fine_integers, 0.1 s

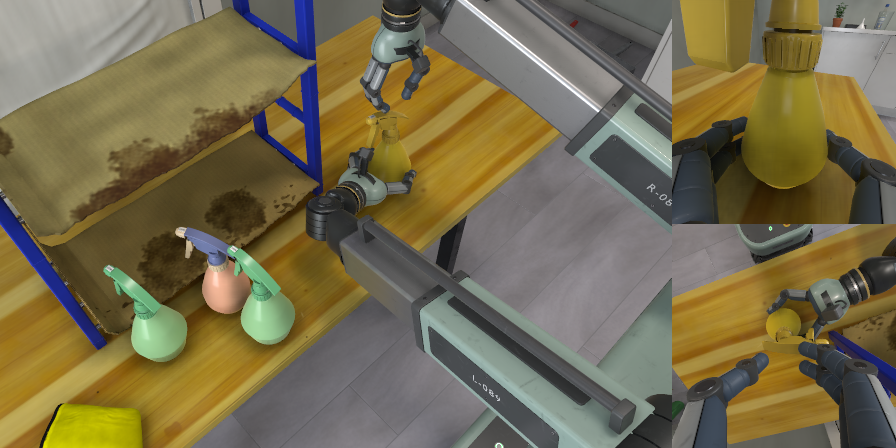R 659 -116 217, 1 0 -100, 26 96 0, 32, tips 0 -25 145, 12 24 146, -12 24 147. L 660 -117 42, 25 -91 -34, -96 -26 0, 74, tips 0 48 145, 12 -44 146, -12 -43 146. Camera 140 487 874, 46 -41 -79, -68 -73 -2
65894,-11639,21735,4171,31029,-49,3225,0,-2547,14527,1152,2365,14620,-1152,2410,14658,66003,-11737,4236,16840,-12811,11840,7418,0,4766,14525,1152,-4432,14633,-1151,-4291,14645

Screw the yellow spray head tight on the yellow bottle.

65856,-11570,21740,-5218,30869,5,3269,0,-2554,14532,1151,2376,14614,-1151,2469,14677,65990,-11738,4259,16842,-12811,11839,5953,0,3471,14453,1152,-3417,14554,-1151,-3367,14572
